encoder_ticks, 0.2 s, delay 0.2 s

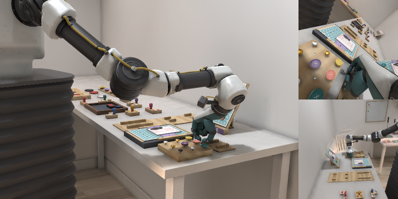R joints 27 44 61 77 -98 -94, 422 -469 5, 1 3 -100, 20 98 3, 1, tips 17 35 106, 18 59 108, 7 43 74, -10 40 66, -21 39 60. Torso joints 354. Base. Camera -471 -1156 379, 67 71 -20, 73 -68 1
2357,2547,2748,2927,935,977,1,17,35,106,18,59,108,7,43,74,-10,40,66,-21,39,60,354,0,0,2048

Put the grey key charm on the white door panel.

2359,2544,2739,2922,937,970,1,17,34,107,18,59,108,7,43,75,-10,40,66,-21,39,60,354,0,0,2048
